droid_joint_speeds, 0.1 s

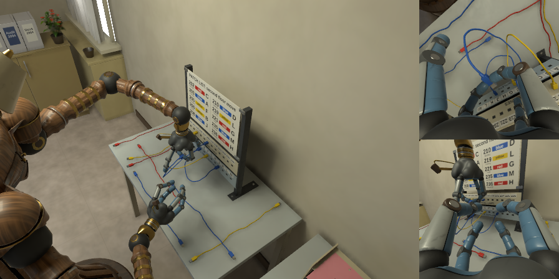R joints 62 63 -132 130 113 49 70, 594 -2 1022, 79 60 15, 48 -44 -76, 50, tips 0 -35 178, 35 0 179, 0 34 179, -35 0 179. L joints 40 94 -95 101 90 -90 -6, 692 187 1016, 1 11 -99, -38 92 9, 9, tips 0 14 162, 116 0 177, 0 -15 162, -116 0 177. Torso joints 327. Base. Camera 358 -826 2049, 33 68 -65, 91 -42 2

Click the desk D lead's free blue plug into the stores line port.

[-0.46, -0.39, 0.13, -0.31, -0.41, 0.03, -0.02, 0.74, 0.000, 0.000, 0.000, 0.000, 0.000, 0.000, 0.000, 0.000, 0.000, 0.000, 0.000, 0.000, 0.30, 0.19, -0.03, 0.57, -0.48, 0.06, 1.30, 1.00, 0.000, 0.000, 0.000, 0.000, 0.000, 0.000, 0.000, 0.000, 0.000, 0.000, 0.000, 0.000, 0.001, 0.000, 0.000, 0.00]
